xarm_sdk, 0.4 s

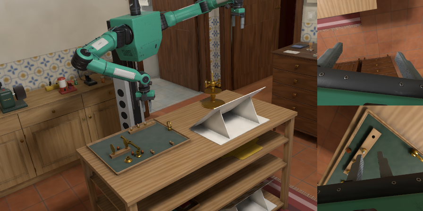R 341 -365 119, 1 1 -100, 91 41 1, 30. L 622 418 484, 0 0 -100, -77 64 0, 110. Base. Camera 1443 -1739 902, -54 74 -40, 83 55 -10
right.set_servo_cartesian([340.9, -364.8, 119.0, 179.1, -0.3, 114.2])
right.set_gripper_position(228)
left.set_servo_cartesian([622.2, 418.0, 484.3, 179.7, 0.0, -130.0])
left.set_gripper_position(850)
base.move(0.0, 0.0, 0.0)

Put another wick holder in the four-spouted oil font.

right.set_servo_cartesian([328.2, -390.8, 77.5, 179.3, -0.2, 114.2])
left.set_servo_cartesian([623.4, 418.0, 483.6, 179.7, -0.1, -130.0])
base.move(0.0, 0.1, 0.0)
